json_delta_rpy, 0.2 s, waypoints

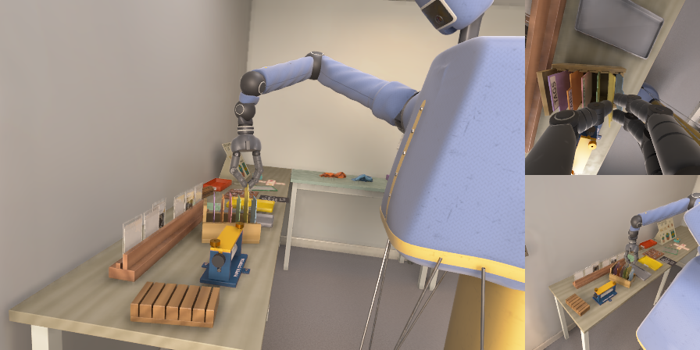R 633 -195 207, -13 3 -99, -89 -45 10, 0, tips 0 -11 176, 15 9 178, -15 9 178. Camera 299 844 428, 25 -95 -17, -96 -27 9

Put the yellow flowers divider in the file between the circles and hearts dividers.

{"arm": {"position": {"x": -3.9, "y": 6.4, "z": -18.3}, "rotation": {"roll": -2.1, "pitch": -1.5, "yaw": 0.1}, "thumb": {"thumb_x": 0.0, "thumb_y": 10.0, "thumb_z": -4.5}, "index": {"index_x": 0.0, "index_y": -7.6, "index_z": -2.9}, "middle": {"middle_x": 0.0, "middle_y": -8.3, "middle_z": -3.4}}}
